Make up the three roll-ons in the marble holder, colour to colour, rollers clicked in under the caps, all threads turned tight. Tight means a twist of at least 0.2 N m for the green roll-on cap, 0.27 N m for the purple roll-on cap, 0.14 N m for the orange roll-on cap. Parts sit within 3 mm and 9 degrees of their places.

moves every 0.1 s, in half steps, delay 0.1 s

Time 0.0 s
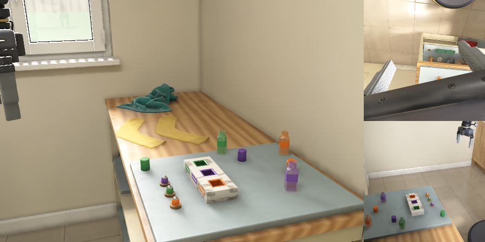C518 R423538389500600500437500578110e349462424

hold
B503499497
B513497489
B525495477
B537492467
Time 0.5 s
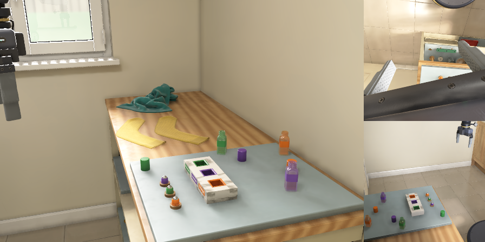C518 R425538388500600500439500579110e351462425

B546489458
B553487451
B559486446
B562485444
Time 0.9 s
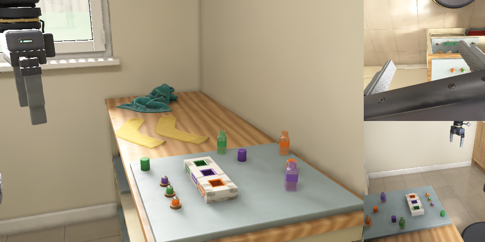C518 R442538382500600500452500588110e375462430

B561485444
B558485446
B553487452
B546489458
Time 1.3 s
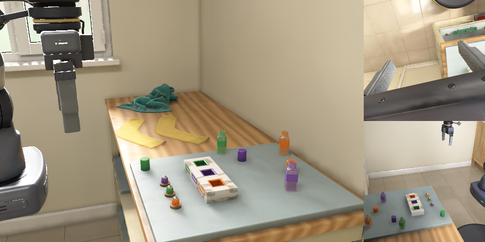C518 R456538375500600500465500594110e394462432

B536492467
B524495478
B511498489
hold
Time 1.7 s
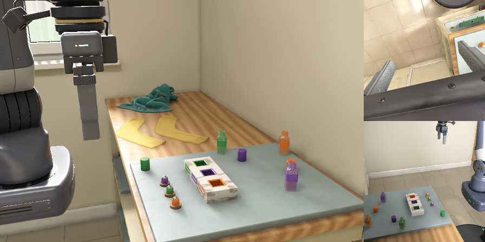C518 R465539369499600500474500596110e410462431

hold
hold
hold
hold
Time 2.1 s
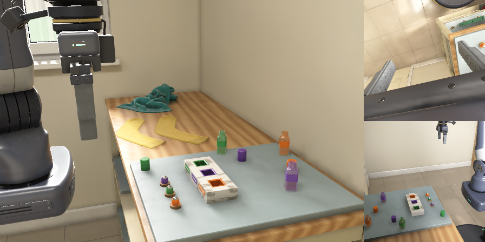C518 R464538369500600500474500597110e410462431

hold
R512508526500496500460
R524518554500490500460
R536526582500484498460
R543530600500480498460
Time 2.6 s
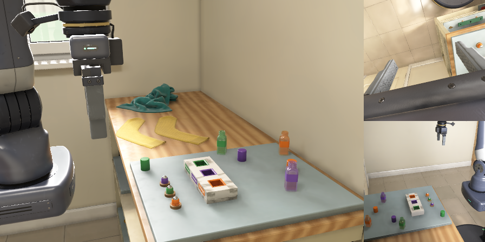C518 R467541377500600500469500595093e409461435

R549534610500478500460
R549536610500480500468
R549536608502480500500
R549534610502480500500
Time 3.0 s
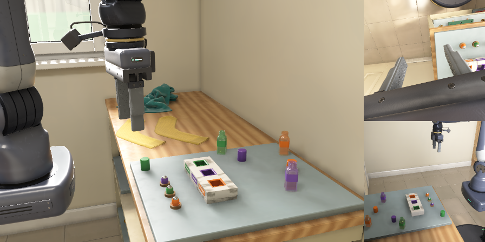C518 R476548397500600499456500590062e409461439

R547536608502480498500
R547536610502478498500
R549536610502478500500
R549536608502480500500
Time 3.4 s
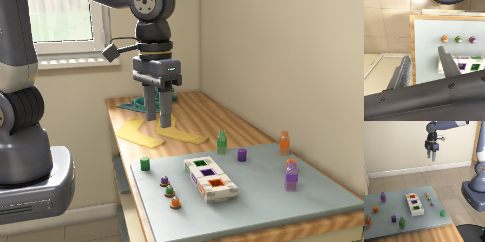C518 R488557424500600500441500581048e415462442

R549536610502480498500
R549536610500478498500
R549536610500478500500
R551538610502480500500
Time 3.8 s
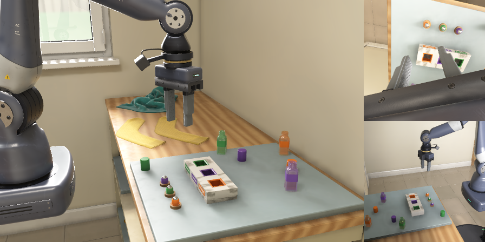C518 R498564448500600499429501570048e426465447

R549538608502480498500
R549536608502478498500
R547536608502478500500
R549538608502480500500
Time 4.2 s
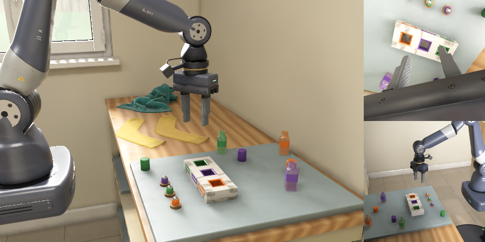C518 R508573472500600499419500558048e440471457

R549538608502480500500
R549538606502480498500
R547538608502478498500
R547538606502478500500
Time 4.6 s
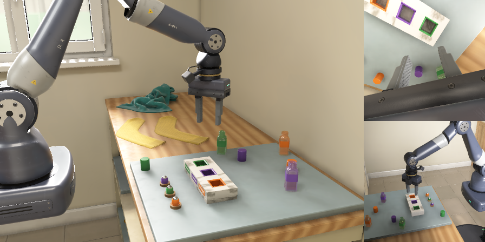C518 R518581496500600500411500545048e452482469

R547540606500480500500
R547540604500480498500
R538534584502482498500
R528528560502488498500
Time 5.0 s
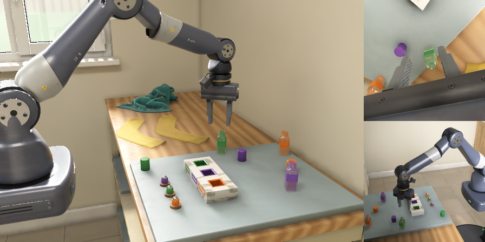C518 R528590519500600499405500530048e462497482

R514514530502494498500
R504504508
hold
hold
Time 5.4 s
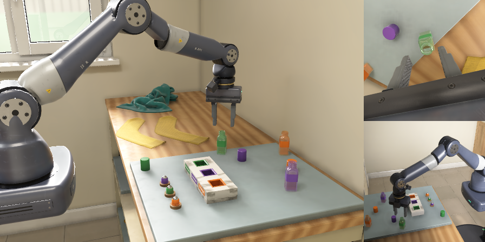C518 R531593525500600500404500526048e464501484

hold
hold
R500496496
hold
R498496496
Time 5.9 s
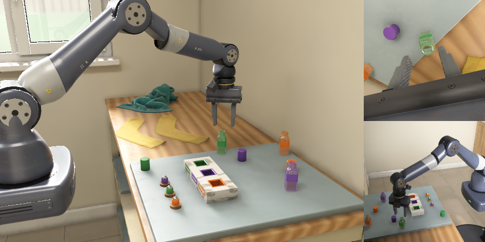C518 R531593524500600500404500526048e464501484

hold
hold
hold
R494508502500504500500
R490520504500506502500
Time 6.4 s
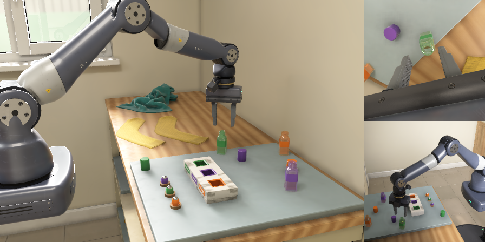C518 R531593524500600500404500526048e464501484

R492532502
R496540498500502500500
R498544498
R498542498
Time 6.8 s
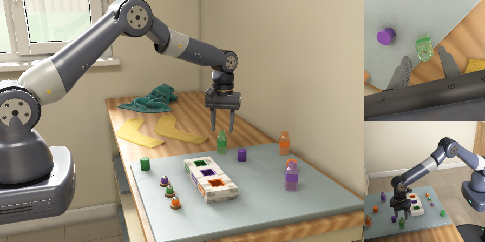C518 R530599525500600500404500529048e465504485

R498538498
R498532498
R500522498
R498512498
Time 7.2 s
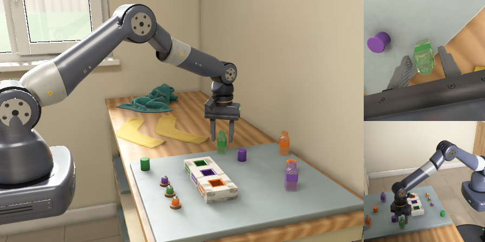C518 R530608525500600500404500530048e467507487

R500504498
hold
hold
R498498498500500500460
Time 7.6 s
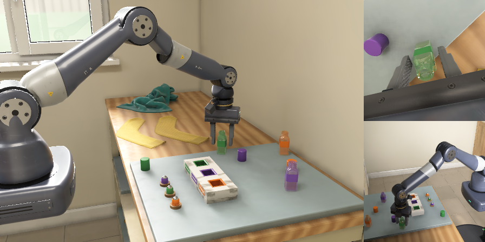C518 R530610525500600500404500530048e467509487

R498498498500500500460
R498498500500500500460
R498498500500500500463
hold
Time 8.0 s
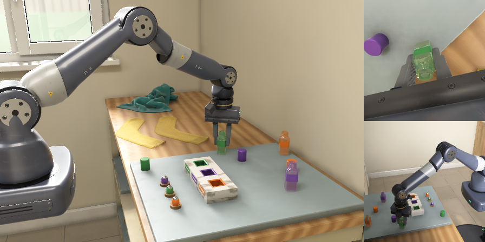C518 R530610525500600500404500530030e467509487

hold
R498494496502498500500
R494476490502492500500
R488456478500484498500
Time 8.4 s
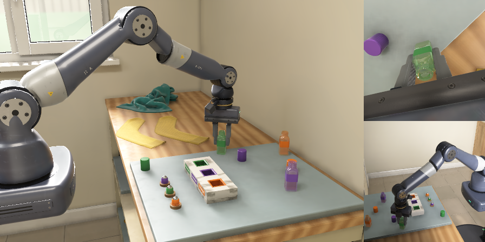C518 R529608524500600500404499527030e467507486

R474446452500472498500
R460446424500464500500
R453458408500462502500
R449472404498462502500
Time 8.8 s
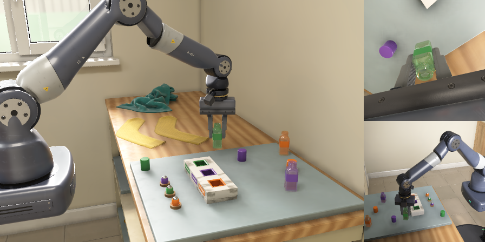C518 R523599513500600501400500507030e462496480

R449486402498462500500
R451494406500464500500
R458502424500470500500
R470508446498478500500
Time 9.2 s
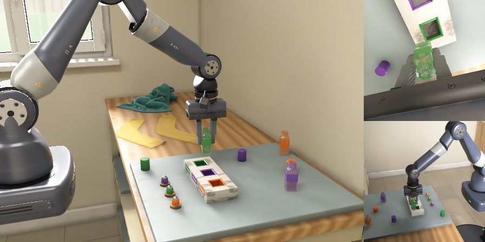C518 R512597491500600501403500477030e453482467

R484508472
R494502490
R498500498500500500500
hold
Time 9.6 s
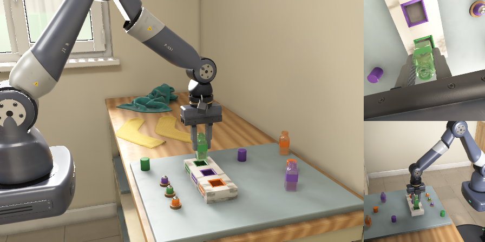C518 R510598487500600500404500472030e453481466

hold
R496506500
R494516500500502500500
R496522498
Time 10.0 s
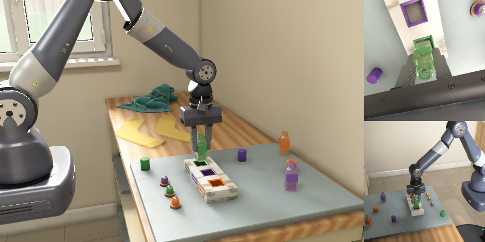C518 R510600487500600500404500473030e453482466

R500524498
R500524498
R498524500
R498518500
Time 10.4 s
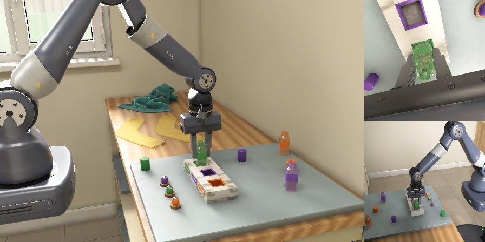C518 R510605487500600500404500473030e456484467

R498514500
hold
R500504498
hold
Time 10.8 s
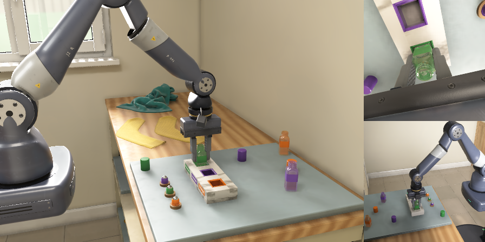C518 R510607487500600500404500473030e457485467

hold
R500502498500500500513
R500494498
R498470498
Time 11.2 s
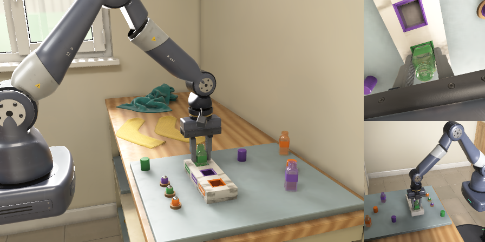C518 R510607487500600500404500473043e457485467

R498444498
R494426494500498500500
R490420486500496500491
R472446462500492500500
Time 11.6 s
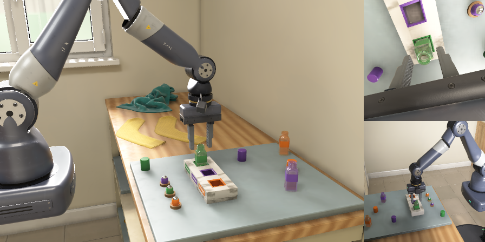C518 R509595487500600500404500472043e452480465

R454482434500490500500
R442514418500488500500
R438534414500488500500
R438550414500488500500
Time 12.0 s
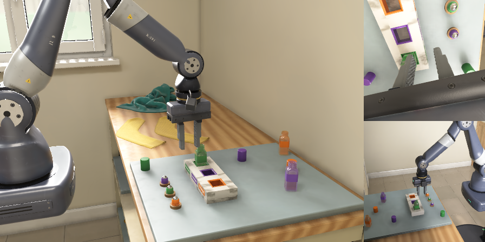C518 R498594470500600500407500464034e443472456

R442554420500488500500
R454550438500488500500
R470542458498492500500
R486524478498496500500
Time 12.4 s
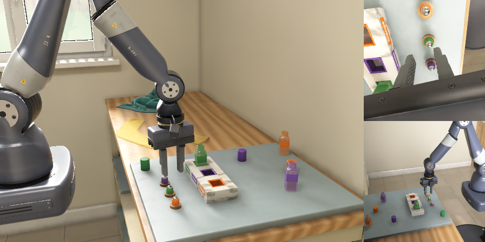C518 R488605456500600501410500456034e445473451

hold
hold
R498500500
hold
R496508506
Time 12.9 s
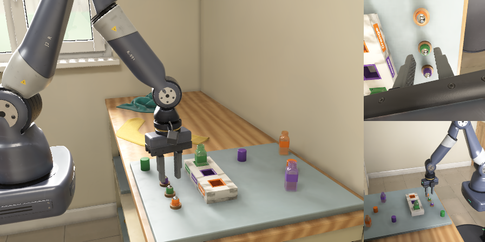C518 R488606455500600500410500456034e446474451

R496516510
R498524508
R498528502
R500530498
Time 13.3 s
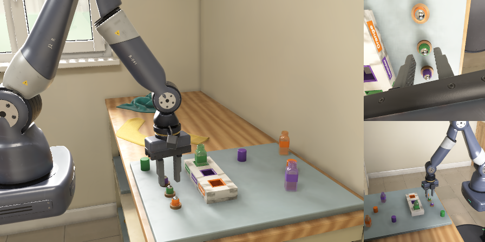C518 R487610457500600500410500456034e448475452

R498530498
R498524500
R498514500500500500466
hold
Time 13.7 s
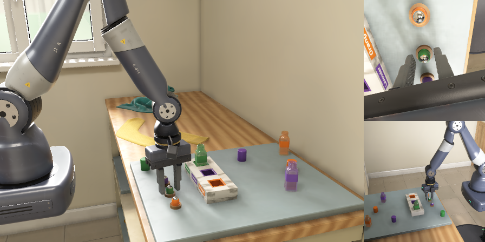C518 R487616457500600500410500456032e454479452

hold
hold
hold
hold
R500496500
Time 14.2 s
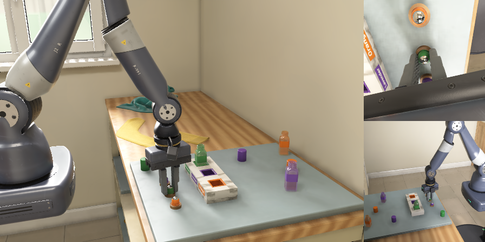C518 R487616457500600500410500456020e454479452

R500474500
R504446506500496500500
R520426526500490500500
R536416550500484500500
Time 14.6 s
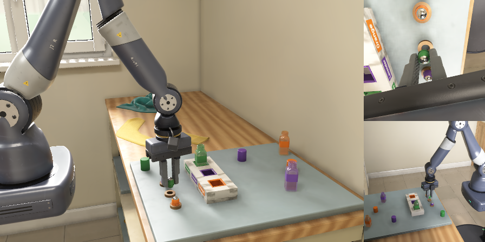C518 R489606459500600500412500453020e447474453

R550424568500482500500
R558436578500482502500
R564448584502482502500
R562460582502484500500
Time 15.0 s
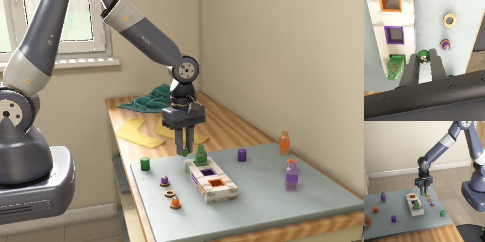C518 R501591476499600500419499441020e444474459

R550478568502488498500
R536492548500490498500
R520498524500494500500
R506500506
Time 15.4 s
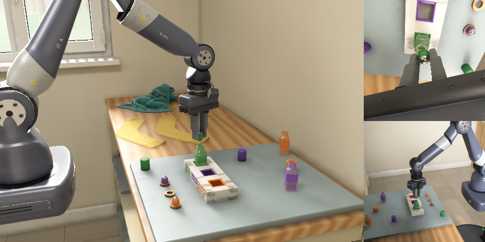C518 R510589487500600499424499435020e448477464

R498500500
hold
hold
hold
R500508498
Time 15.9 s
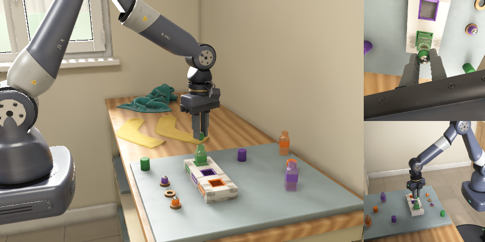C518 R510589488500600500424500435020e448477464

R500518498
R500522500
R500520500502500498500
R498518498
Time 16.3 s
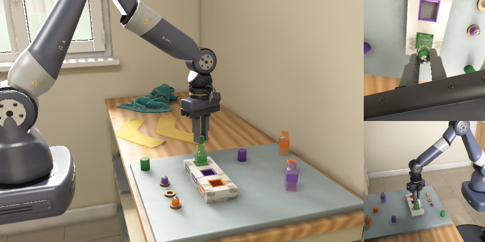C518 R510592488500600500424500435020e450479465

R498516498
R498514498
R500514498
hold
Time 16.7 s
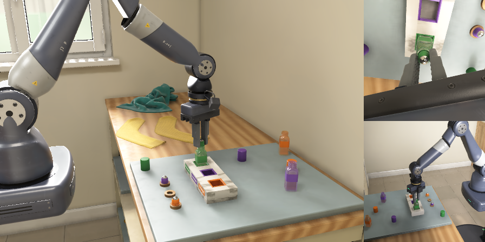C518 R510595488500600501424500435020e451480465

hold
R500506498
R500500498500500500512
R500498498
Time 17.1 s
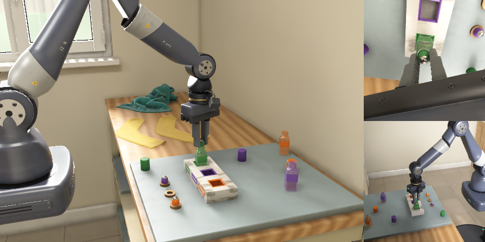C518 R510595488500600501424500435021e451480465

hold
hold
R498494498500500500512
R498474498500498500500
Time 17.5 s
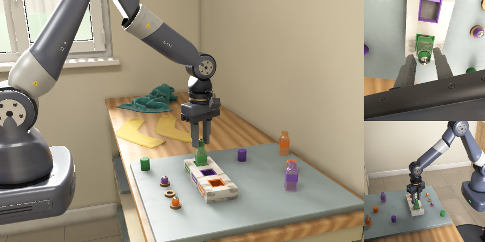C518 R510595488500600500424500435032e451480465

R492452500500494500500
R472444506500488500500
R448452510500482500500
R422480516500478500500
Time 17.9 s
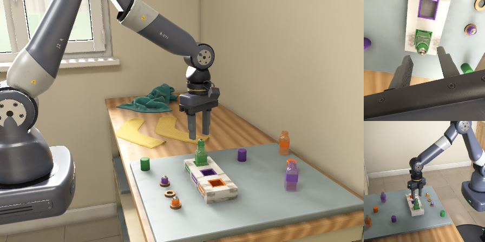C518 R506586488500600500428500430044e443474463

R402512521500476500500
R398536523500474500500
R398548521500472500500
R404558519500472500500
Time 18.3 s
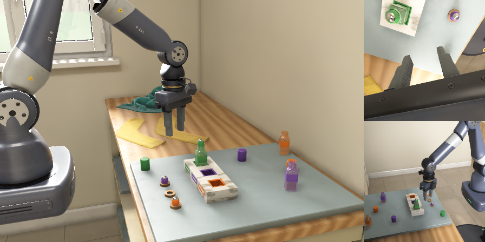C518 R488588492500600500440500420044e435470464

R410562519500474500500
R430556516500478502500
R452544510502484502500
R478522504
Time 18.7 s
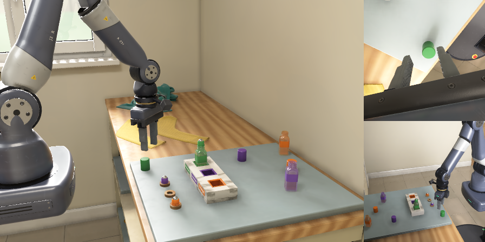C518 R469602496500600500458500409044e433471471

R492506500500498500500
R500500498
hold
hold
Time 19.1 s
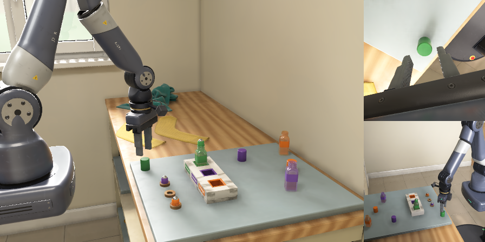C518 R467604497500600500460500408044e433471472

hold
hold
R500500500
hold
